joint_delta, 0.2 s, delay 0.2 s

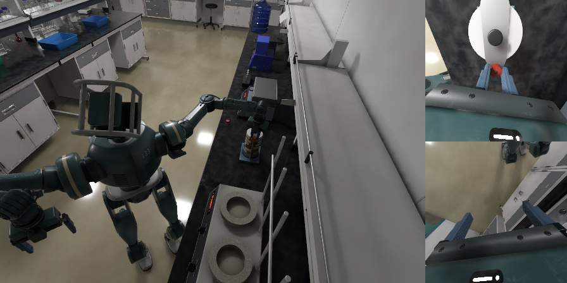R joints 6 114 27 126 -51 100 -135, 273 -314 343, 0 0 -100, 0 100 0, 110. L joints 83 123 -76 87 93 -99 -95, 126 688 211, -1 0 -100, 86 51 -1, 24. Torso joints 427. Base. Camera 784 -65 1070, -60 41 -69, 54 84 4

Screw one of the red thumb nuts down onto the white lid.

R500499499501498499500500 L516501494506496499001476 T501 B500500500
